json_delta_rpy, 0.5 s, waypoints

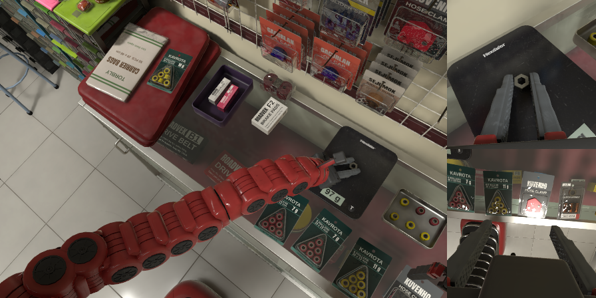R 621 -351 254, 0 0 -100, 0 -100 0, 80. L 822 -118 32, 66 -42 -62, -53 -85 0, 22. Camera 454 -118 940, 21 31 -92, 61 -78 -13

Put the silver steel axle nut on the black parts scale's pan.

{"right": {"position": {"x": 0.5, "y": 0.4, "z": -0.1}, "rotation": {"roll": -0.1, "pitch": 0.0, "yaw": 0.0}}, "left": {"position": {"x": 0.2, "y": -0.1, "z": -0.6}, "rotation": {"roll": 0.0, "pitch": 0.1, "yaw": 0.0}, "grip": 0.59}}
